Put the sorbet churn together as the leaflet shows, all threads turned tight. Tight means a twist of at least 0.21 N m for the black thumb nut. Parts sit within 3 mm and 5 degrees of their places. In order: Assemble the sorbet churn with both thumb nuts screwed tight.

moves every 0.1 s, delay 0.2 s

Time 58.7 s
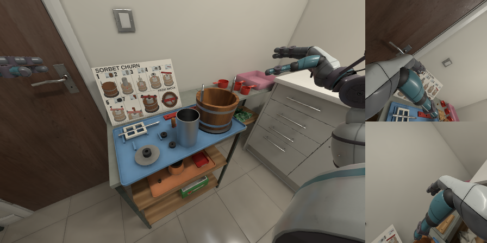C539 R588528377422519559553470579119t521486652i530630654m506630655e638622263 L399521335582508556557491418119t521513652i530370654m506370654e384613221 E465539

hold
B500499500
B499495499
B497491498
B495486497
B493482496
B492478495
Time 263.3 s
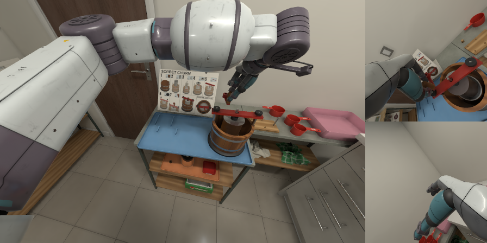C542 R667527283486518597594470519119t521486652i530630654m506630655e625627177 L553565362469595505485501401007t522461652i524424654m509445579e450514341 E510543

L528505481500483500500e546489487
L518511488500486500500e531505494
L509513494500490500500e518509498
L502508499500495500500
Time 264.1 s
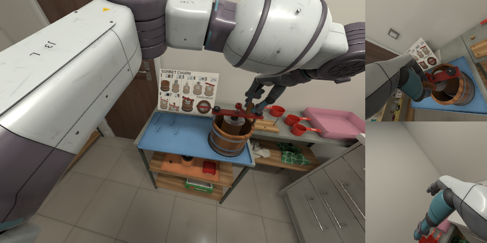C542 R667527283486518597594470519119t521486652i530630654m506630655e625627176 L569570350469595493522500402007t522461652i524424654m509445579e478503333 E510543

hold
hold
L500500501
hold
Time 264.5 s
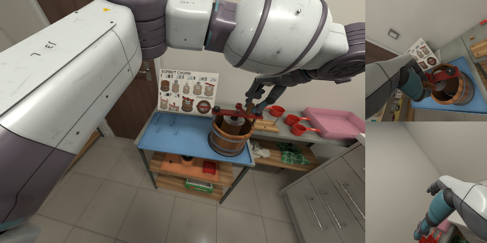C542 R667527283486518597594470519119t521486652i530630654m506630655e625627177 L569570350469595493522500402007t522461652i524424654m509445579e478503334 E510543

L500500500
hold
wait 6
L500502499501500500500
L500504498
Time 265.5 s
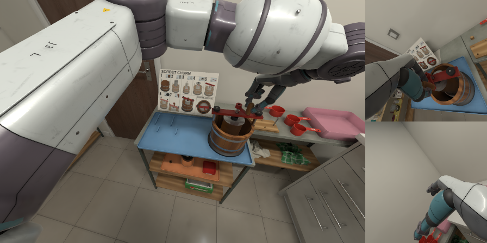C542 R667527283486518597594470519119t521486652i530630654m506630655e625627177 L569570351469595493522500402007t522461652i524424654m509445579e478503334 E510543

L500505498
L500505499
L500505500
L500505500
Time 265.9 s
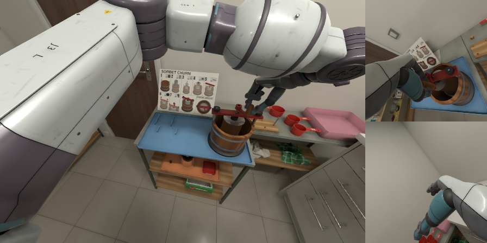C542 R667527283486518597594470519119t521486652i530630654m506630655e625627177 L569572350469595494522501402007t522461652i524424654m509445579e478504334 E510543

L500506500
L500506500
L500505500t500490498m500499499
L500505500
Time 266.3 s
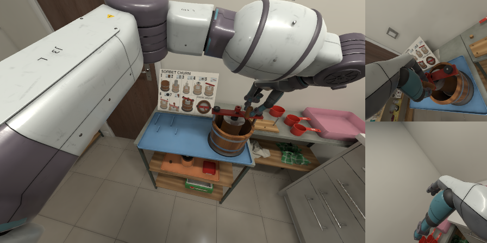C542 R667527283486518597594470519119t521486652i530630654m506630655e625627177 L569575350469595494522501402007t522461652i524424654m509445579e478505334 E510543

L500505500
L500505500
hold
hold
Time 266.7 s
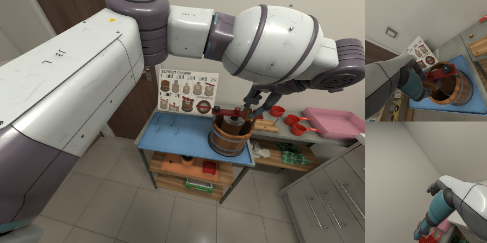C542 R667527283486518597594470519119t521486652i530630654m506630655e625627177 L569577350469595494522501402007t521461653i524424654m509444579e478507335 E510543

hold
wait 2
L499501500
hold
hold
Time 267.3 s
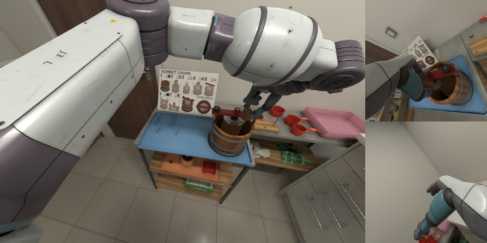C542 R667527283486518597594470519119t521486652i530630654m506630655e625627177 L569577350469595494522501402007t521462653i524424654m509444579e478507335 E510543

hold
Lt501495499i501505499
Lt500499500i500500501
Lt500501500i500499500
hold
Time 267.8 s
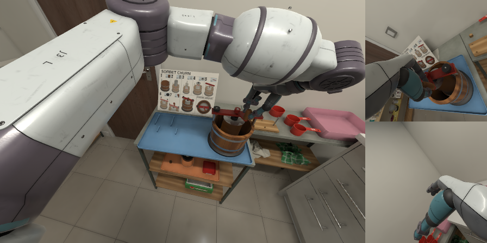C542 R667527283486518597594470519119t521486652i530630654m506630655e625627177 L569577350469595494522501402008t522462653i524424655m509444579e478507335 E510543

Lt500500499i500499499
Lt500501500i500498500
Lt500504500i499495500m500500501
Lt500505500i499495500m500500502
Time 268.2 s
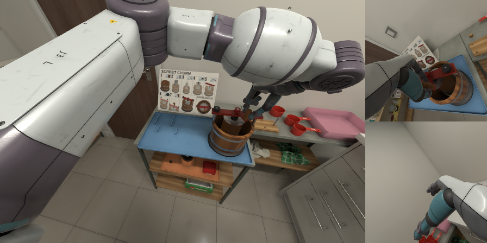C542 R667527283486518597594470519119t521486652i530630654m506630655e625627177 L569577350469595494522501402011t521464653i524422654m509444578e478507335 E510543

Li499496500m500502509
Lt500501500m500502509
Lm500500506
Lm500498504
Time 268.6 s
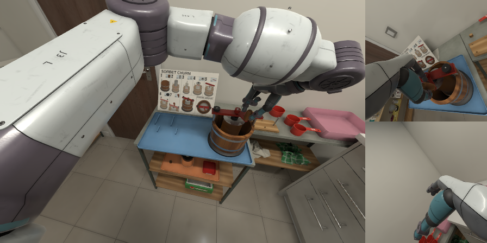C542 R667527283486518597594470519119t521486652i530630654m506630655e625627177 L569577350469595494522501402017t521469653i523417654m509446584e478507335 E510543

Lm500500503
Lm500500503
Lm500500502
L500494500t500504500i499496500m500500502
L500484500t500507500i499492500e499489497
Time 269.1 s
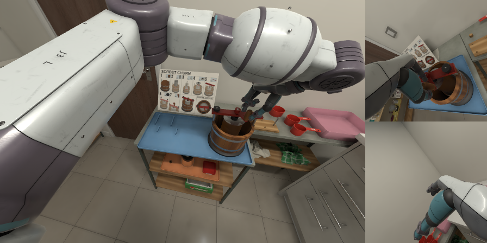C542 R667527283486518597594470519119t521486652i530630654m506630655e625627177 L569577350469595494522501402017t521468653i523416655m509446590e478507335 E510543

L498475500500501500500t500510500i499490500e498481495
L495469499500502500500t500511500i499489500m500500501e494470492
L486470497500506500500t500511500i499489500e482455488
L471477494500512500500t501511500i500489500e464454490
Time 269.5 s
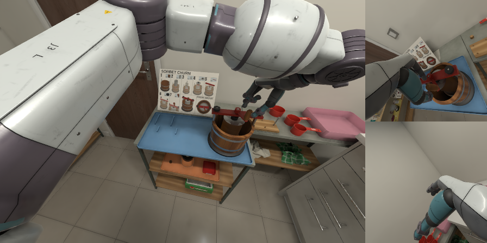C542 R667527283486518597594470519119t521486652i530630654m506630655e625627176 L569571350469595495521501402028t521475653i522409655m509446592e477503333 E510543

L459484492499516500500t500511500i500489500e448469497
L455488492499517500500t500511500i500489500e441483501
L455490493499517500500t500509500e439492502
L456491493499517500500t500505500e437495500
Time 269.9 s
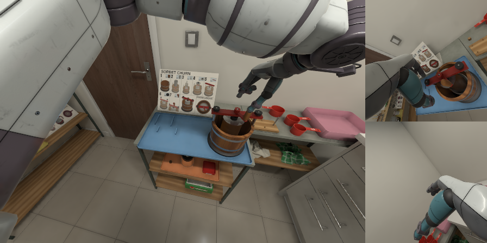C542 R667527283486518597594470519119t521486652i530630654m506630655e624627177 L558561348468595500505502400048t521489653i521395655m509446593e463486330 E510543

L456490492498517500500e436497497
L456491491498518500500e434509498
L458491492499517500500e437513496
L461493494499514500500e445510492
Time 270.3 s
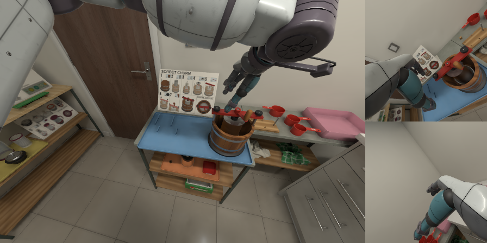C542 R667527283486518597594470519119t521486652i530630654m506630655e624627176 L538557345469595508479501402060t521497653i521387655m509446593e436483329 E510543

L470493496499511501500
L481496497499507501500
L491499498499504500500
L497500499
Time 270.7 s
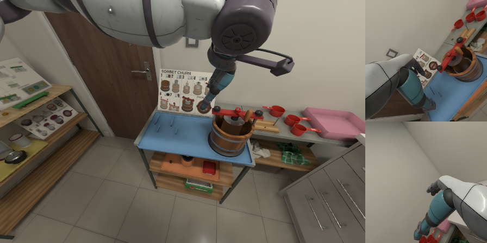C542 R668526283486518597594470519119t521486652i530630654m506630655e625627176 L522553342471595514457501410061t521497653i521387655m509446593e412487326 E510543

hold
hold
hold
hold
